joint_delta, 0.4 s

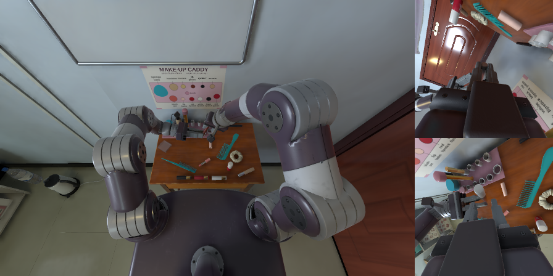R joints -20 0 43 101 54 13 -17, 447 -8 967, 38 33 -87, -15 -90 -40, 34. L joints 9 46 51 58 -105 -86 -139, 456 34 894, -6 -98 -17, 96 -1 -28, 14. Torso joints 684. Base. Head 0 57. Camera 12 1 1547, 54 0 -84, 0 -100 0

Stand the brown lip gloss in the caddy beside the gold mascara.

R499520510476508495494500 L500501499499500500500486 E501500
